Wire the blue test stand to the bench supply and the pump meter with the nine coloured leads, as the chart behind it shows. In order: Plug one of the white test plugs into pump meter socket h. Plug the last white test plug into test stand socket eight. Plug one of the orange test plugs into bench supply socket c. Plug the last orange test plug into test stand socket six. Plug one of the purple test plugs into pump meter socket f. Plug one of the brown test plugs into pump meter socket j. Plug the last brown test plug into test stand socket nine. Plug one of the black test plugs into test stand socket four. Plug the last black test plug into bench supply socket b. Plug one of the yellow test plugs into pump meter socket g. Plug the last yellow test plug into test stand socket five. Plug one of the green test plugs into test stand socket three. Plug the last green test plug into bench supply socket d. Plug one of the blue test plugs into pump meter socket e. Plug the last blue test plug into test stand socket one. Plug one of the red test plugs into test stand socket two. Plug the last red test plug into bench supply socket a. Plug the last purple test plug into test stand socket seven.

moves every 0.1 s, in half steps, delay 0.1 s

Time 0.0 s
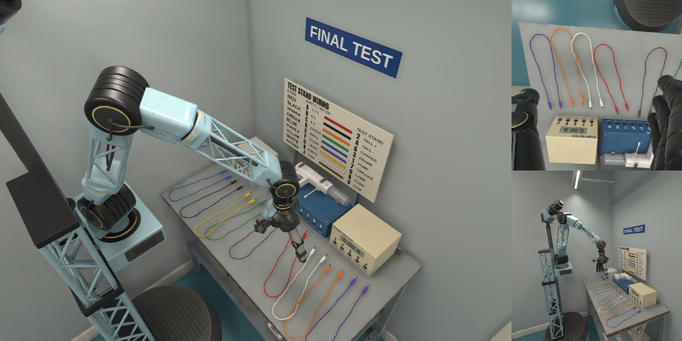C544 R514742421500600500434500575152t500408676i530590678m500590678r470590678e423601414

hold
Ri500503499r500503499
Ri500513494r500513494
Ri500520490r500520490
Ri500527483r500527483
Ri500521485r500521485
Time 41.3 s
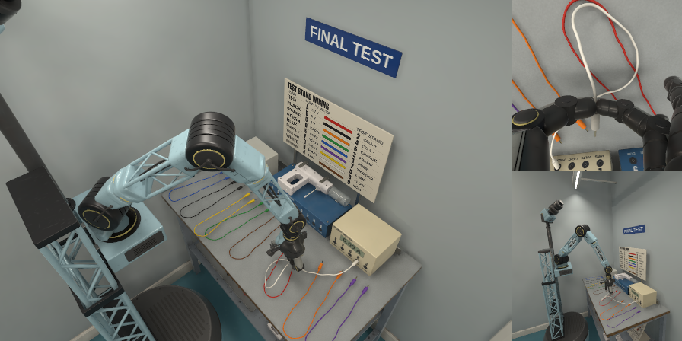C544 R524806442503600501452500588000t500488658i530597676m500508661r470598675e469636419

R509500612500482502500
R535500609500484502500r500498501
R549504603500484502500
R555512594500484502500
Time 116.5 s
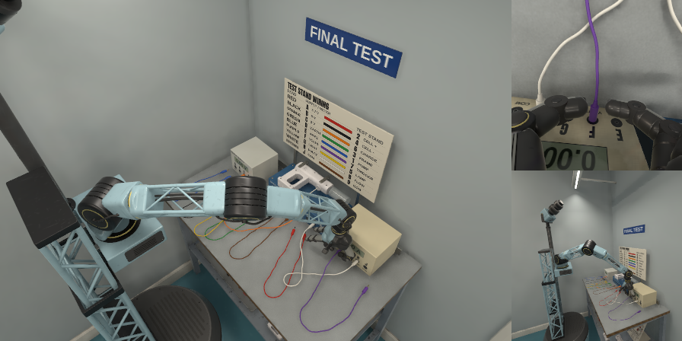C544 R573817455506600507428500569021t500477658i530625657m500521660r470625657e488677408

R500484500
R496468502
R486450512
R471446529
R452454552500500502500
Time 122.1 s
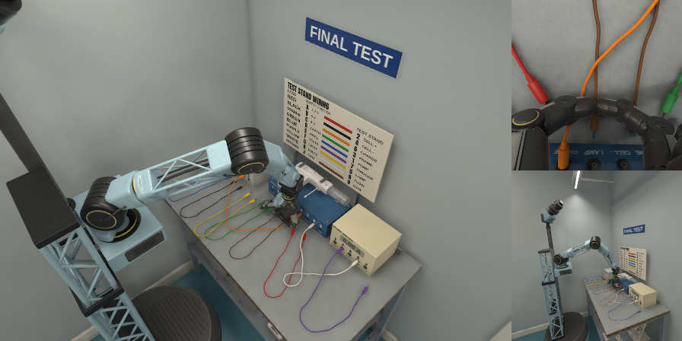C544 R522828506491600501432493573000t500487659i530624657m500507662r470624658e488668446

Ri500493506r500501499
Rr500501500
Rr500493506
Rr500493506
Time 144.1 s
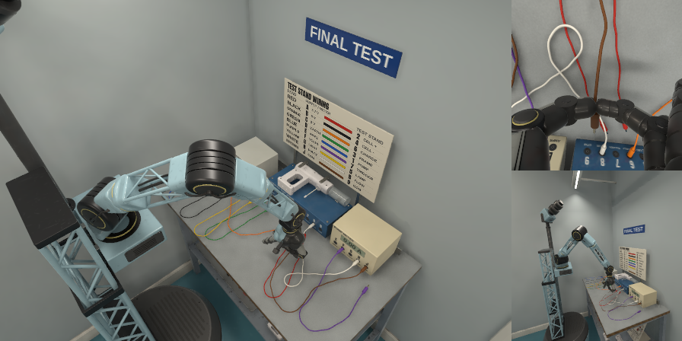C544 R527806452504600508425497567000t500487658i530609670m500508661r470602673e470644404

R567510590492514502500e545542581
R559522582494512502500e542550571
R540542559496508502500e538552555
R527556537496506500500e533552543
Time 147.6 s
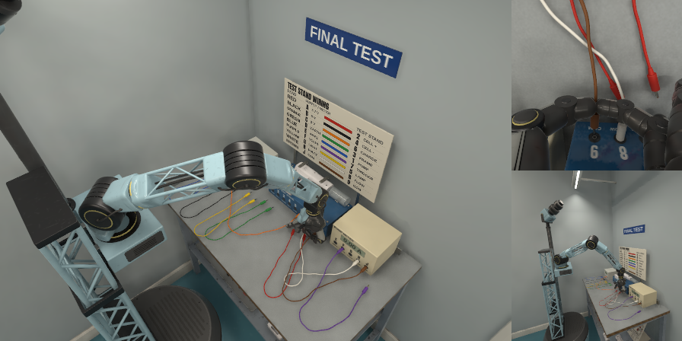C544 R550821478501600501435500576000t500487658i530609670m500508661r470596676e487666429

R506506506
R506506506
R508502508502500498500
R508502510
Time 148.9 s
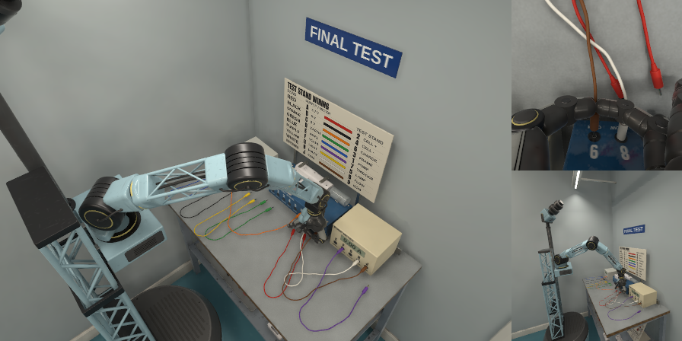C544 R551822479501600502435500576000t500487658i530609670m500508661r470596676e488668429

R490494490
R494492494498500500500
R496494498
hold
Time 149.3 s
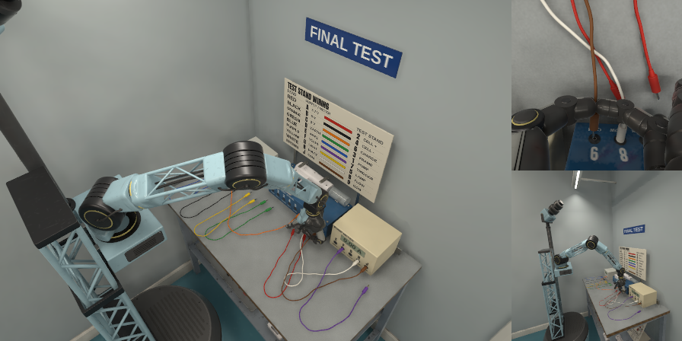C544 R549821478501600501435500576000t500487658i530609670m500508661r470596676e487666428

hold
hold
R502502502
R504504504500498500500
R504508504502496500500
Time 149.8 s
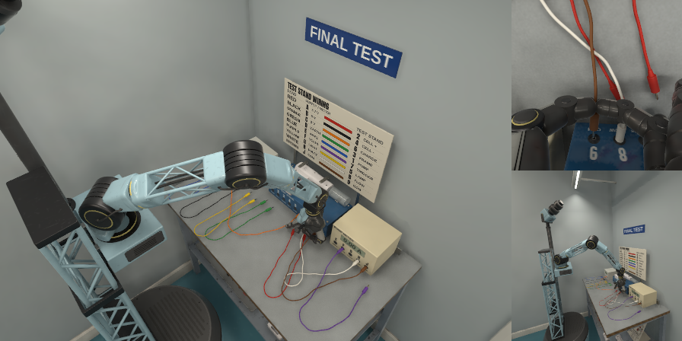C544 R549821478501600501435500576000t500487658i530609670m500508661r470596676e487666429

R506508504502496500500
R506508504502496500500
R506506506
R506506506
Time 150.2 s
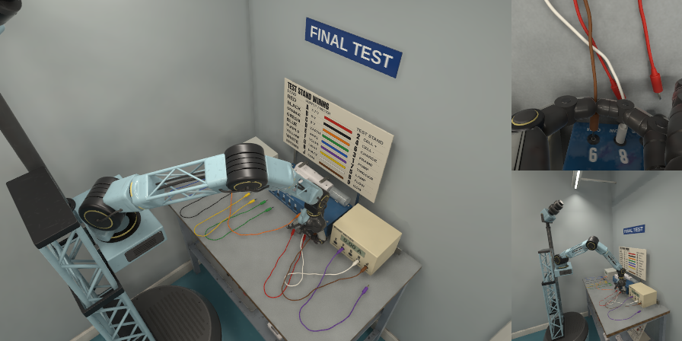C544 R550823479501600502433499574000t500487658i530609670m500508661r470596676e488668428

R506506506
R508504508
R508502510
R508498510
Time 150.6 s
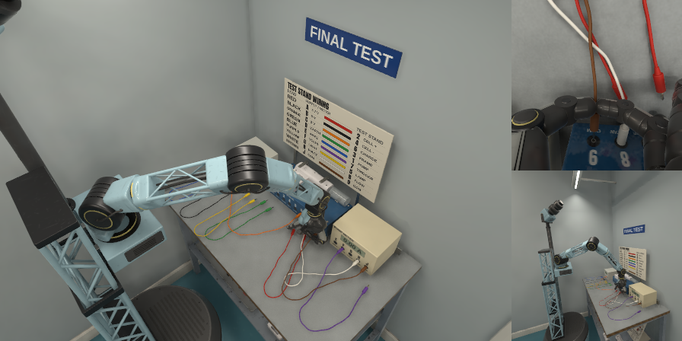C544 R551824479501600502432499574000t500487658i530609670m500508661r470596676e489670428

R500500500500500500500
hold
hold
hold
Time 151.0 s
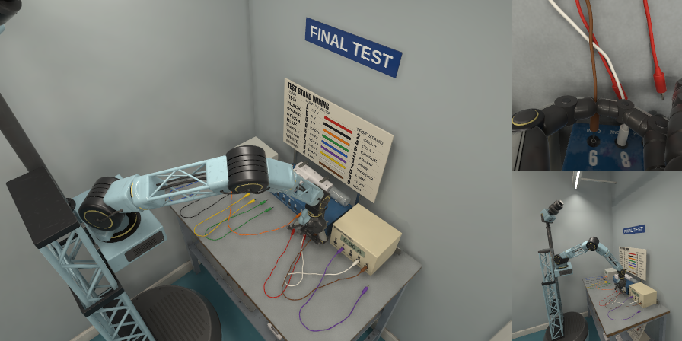C544 R551824479501600502432499573000t500488658i530609670m500508661r470596676e489670428

hold
hold
R496498498
R492498494
R490494492
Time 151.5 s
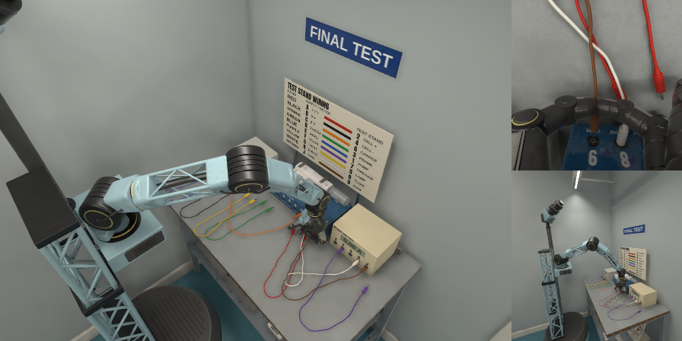C544 R551824479501600502432499573000t500488658i530609670m500508661r470596676e489670428

R492492494498500500500
hold
hold
hold
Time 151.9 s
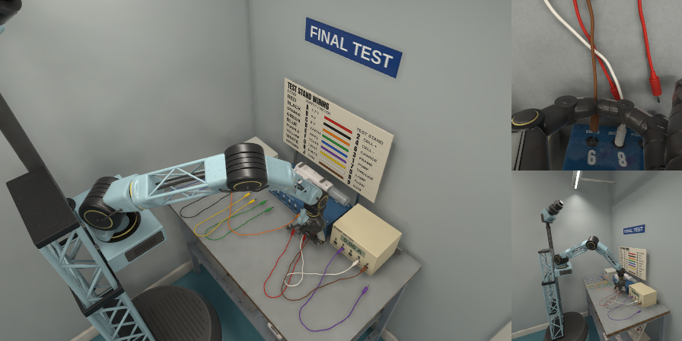C544 R549823478501600501432500573000t500488658i530609670m500508661r470596676e488668428

R500486498
R500472494
R503462478502500500500
R507466458
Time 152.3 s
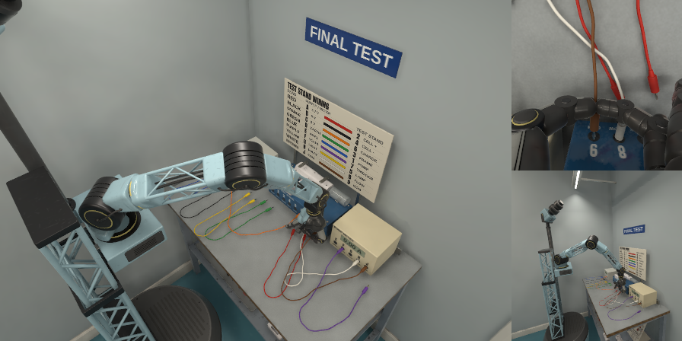C544 R550819477501600501432500573000t500488658i530609670m500508661r470596676e487666428

R512478436506500502500
R514496424506500504500
R512518432506500502500
R511534456504500502500
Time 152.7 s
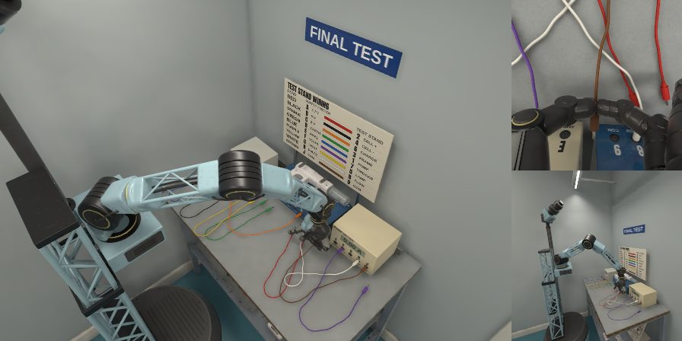C544 R552816464500600504432496573000t500488658i530609670m500508661r470596676e485664417

R505548480
R502556494
R500548498
R498532498
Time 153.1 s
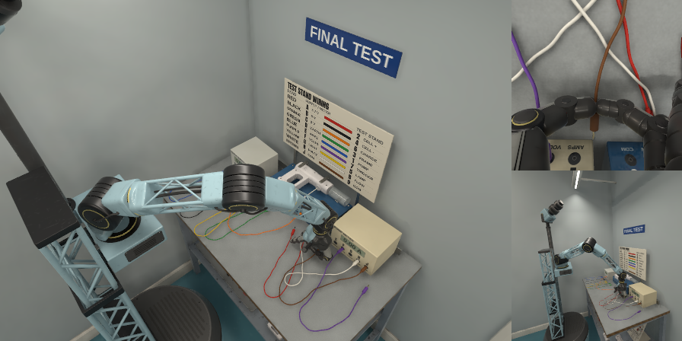C544 R553826460498600506432494573000t500488658i530609670m500508661r470598675e487671412

R500514500
R498512500
hold
hold
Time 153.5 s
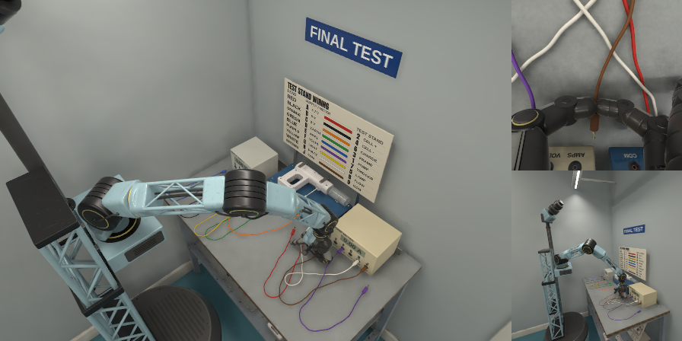C544 R553828459498600508432493573000t500488658i530609670m500508661r470601674e488675410

R494512502492500496500t500500499i500516487m500503500r500519488
R492516504490500496500t500496499m500507499r500523484
R492514506490498496500t500492500m500512499r500525481
R498502504t500487501i500505496m500514499r500514488
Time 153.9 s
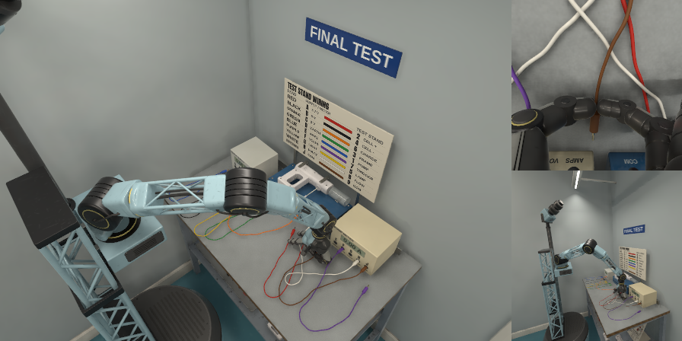C544 R553829460499600506433495574002t500486656i530620661m500512660r470619662e488675412

R500488502t500487502i500504496m500509500r500507494
R500470500t500488502i500502498m500503501r500499500
R500438502t500496501m500499501
R498416502t500502500r500498502e476444485
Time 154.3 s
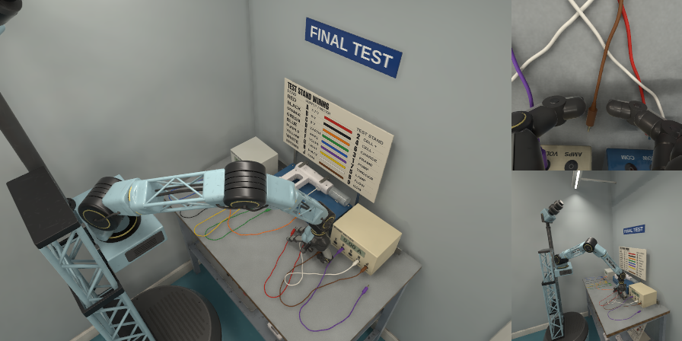C544 R552826460500600504432497573026t500473658i530624657m500522660r470625656e487672415

R500412502t500504500
R498426500
R500446504t500502500
R500466502
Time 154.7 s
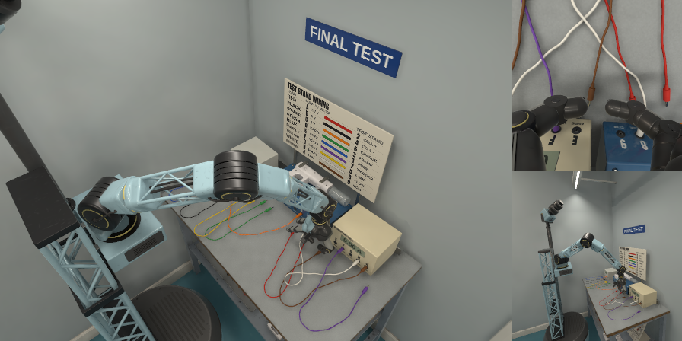C544 R552809460501600504432498573021t500476658i530624657m500521660r470625657e482660413

R500486500
hold
hold
hold
R500514498500504500500
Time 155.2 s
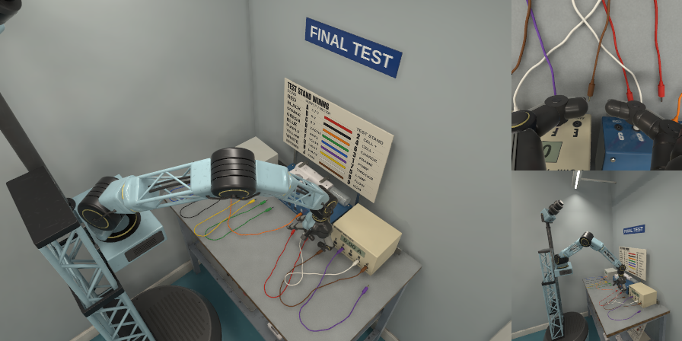C544 R552806461500600504432497573021t500477658i530624657m500521660r470625657e481658412

R502530498500510498500
R502556498498516498500
R502574500498516498500
R502580500498512498500
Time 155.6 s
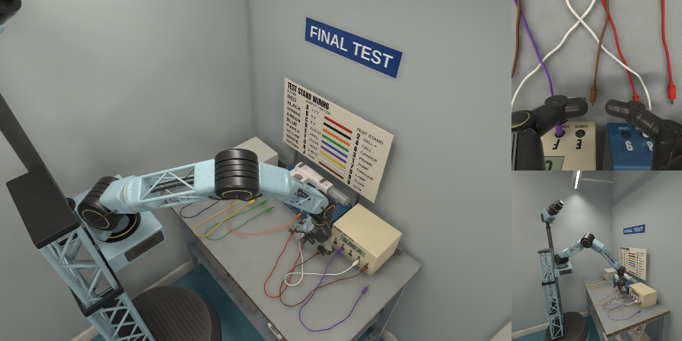C544 R553814460501600503438498578021t500477658i530624657m500521660r470625657e483661414

R502572498498508498500
R500550500
R498532500
R500514500500500498500
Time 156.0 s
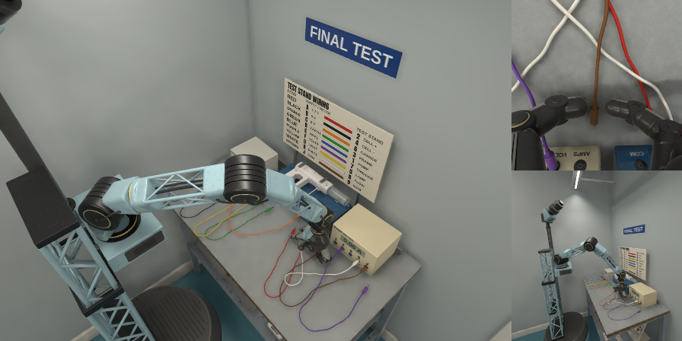C544 R553827460502600502442499581021t500477658i530624657m500521660r470625657e487670418

hold
hold
hold
Rt500503500m500496500
Rt500504500m500495500
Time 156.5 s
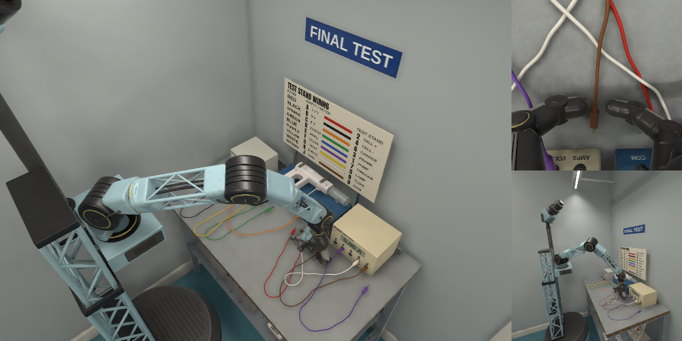C544 R553828460502600502442500581021t500477658i530624657m500521660r470625657e488671419

Rt500504500m500495500
Rt500504500m500495500
Rt500504500m500495500
Rt500504500m500495500
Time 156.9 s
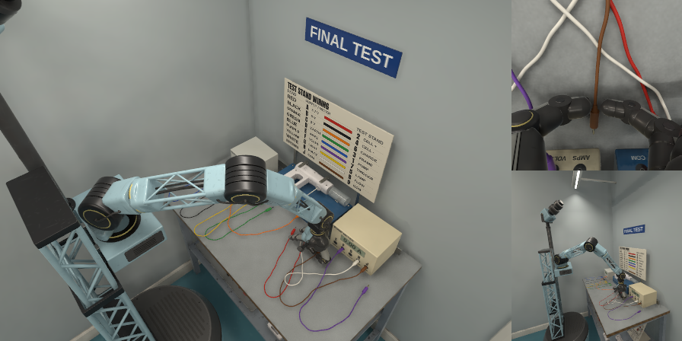C544 R553828460502600502442500581010t500481658i530624657m500514660r470625657e488671419

Rt500504500m500495500
Rt500504500m500495500
Rt500505499m500495500
Rt500505499m500495500
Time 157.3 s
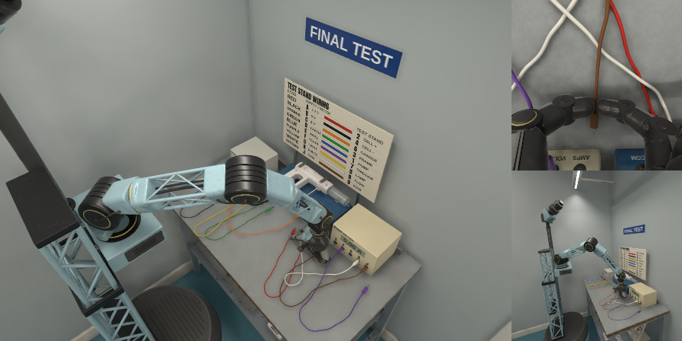C544 R553828460502600502442500581000t500486659i530624657m500509660r470625657e488671419

Rt500502498m500497498
Rt500504497i500496503m500494496r500495504
Ri500493506m500493495r500493506
Rt500505498i500492506m500492496r500493506
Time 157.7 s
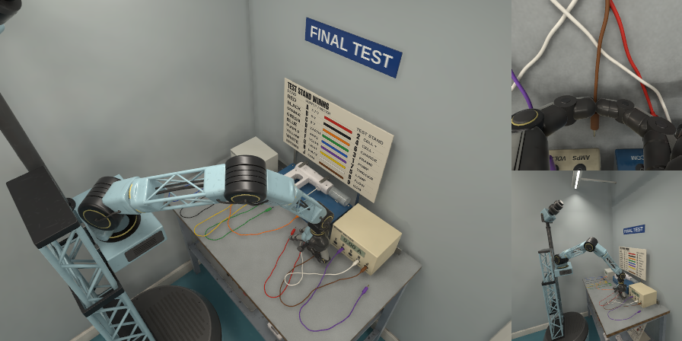C544 R553828460502600502442500581000t500487658i530622659m500508661r470623658e488671419

Rt500505497i500492506m500491495r500492506
Rt500506497i500492506r500492506
Ri500492505m500490494r500492506
Ri500492505m500489494r500492506
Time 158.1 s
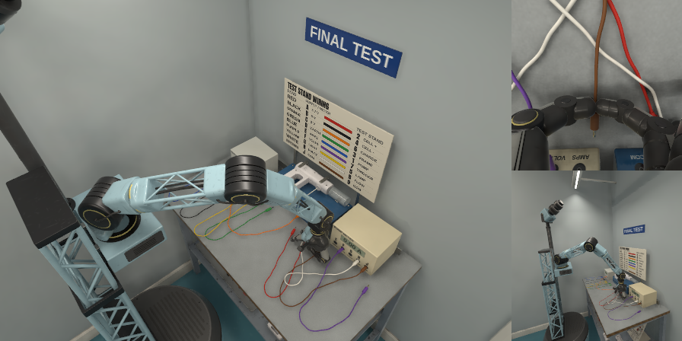C544 R553828460502600503442499581000t500487658i530614665m500508661r470617663e488671419

Rt500507496
Ri500496503r500492505
Ri500498502m500491494r500492505
Rr500492505
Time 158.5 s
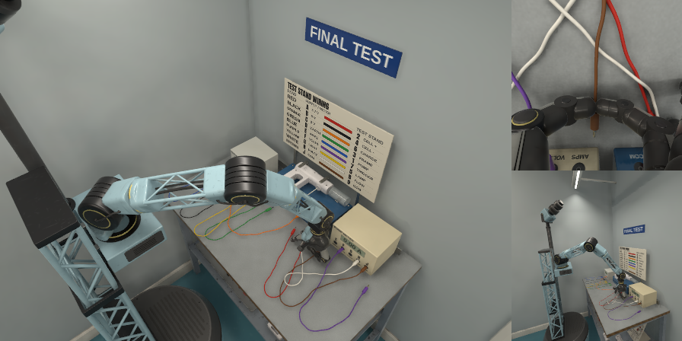C544 R553828460502600503442499581000t500487658i530612667m500507661r470612667e488671418

Rt500506496i500498501r500492505
hold
Ri500499501r500492505
hold
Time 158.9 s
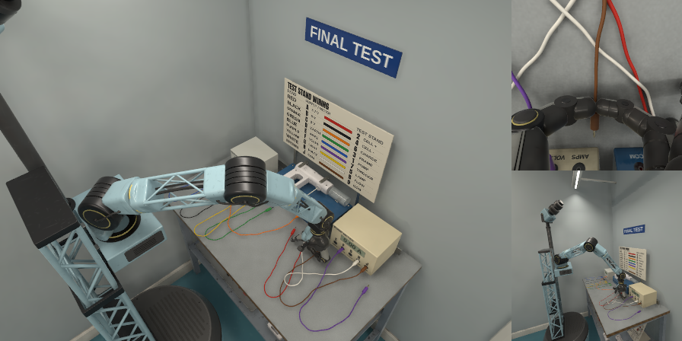C544 R553828460502600503442499581000t500487658i530612667m500508661r470610668e488671418

hold
hold
hold
R500486498
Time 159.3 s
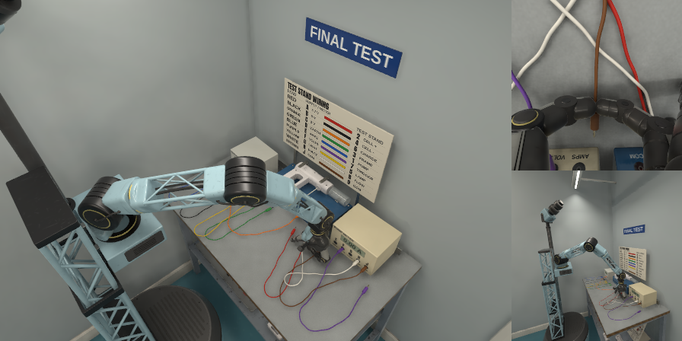C544 R553828460502600503442498581000t500487658i530612667m500508661r470609669e488671418

R496464502
R487436516496498498500
R473418533496494500500
R461430547496490500500e475438521
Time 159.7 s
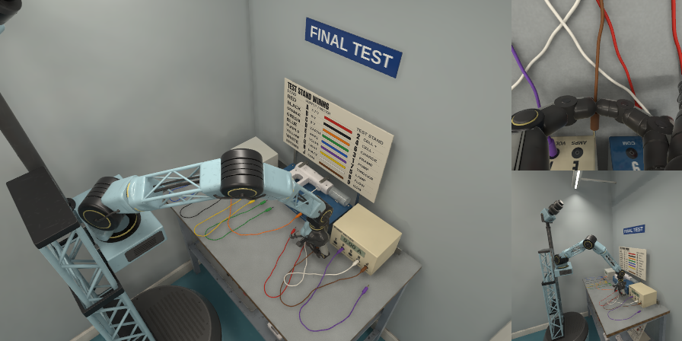C544 R551819462503600502441500581000t500487658i530611668m500508661r470603672e486665419

R458460551498490502500e483460525
R465504541498492502500e499492528
R481534529498494502500
R503552526
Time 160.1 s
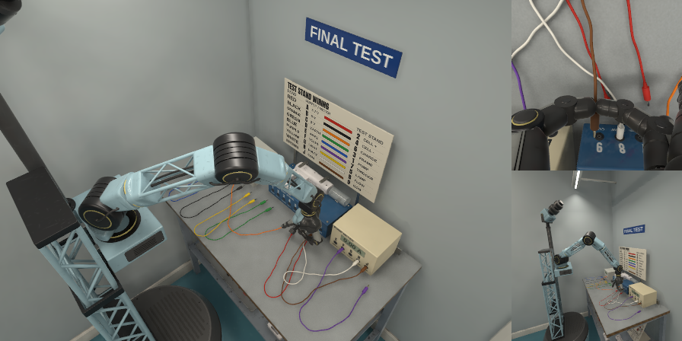C544 R543814471502600500436501577000t500487658i530611668m500508661r470603673e482656424

R527550527
R529538527
R523522519
R512508510
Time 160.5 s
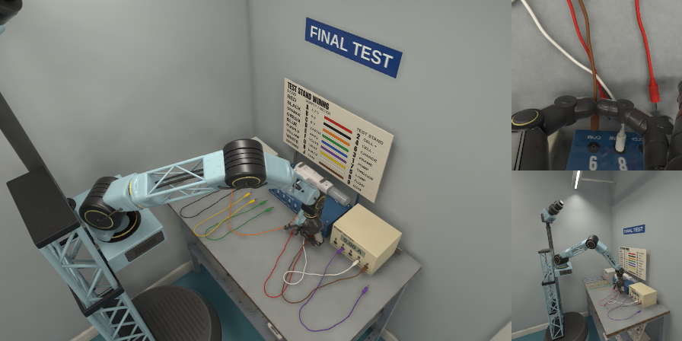C544 R548823476501600500435501576000t500487658i530611668m500508661r470603673e487665429

hold
hold
hold
R498492500
R498488500502498500500
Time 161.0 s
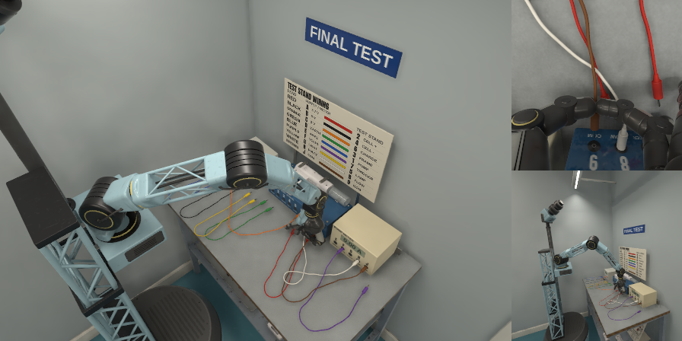C544 R549824477502600500435501576000t500487658i530611668m500508661r470603673e488667430

R498486500
R498488498
hold
hold
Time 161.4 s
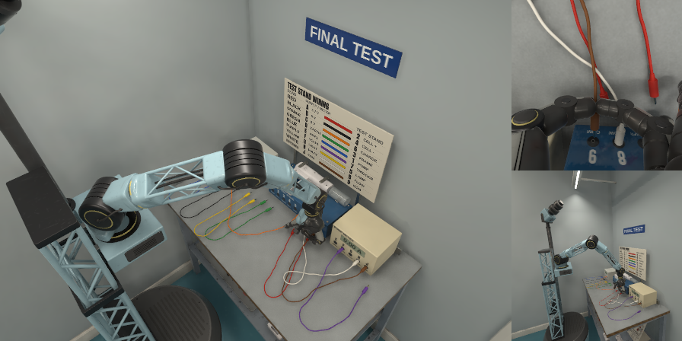C544 R548821477502600501434500575000t500487658i530611668m500508661r470603673e487665429

hold
Rr500494503
hold
Rr500496502
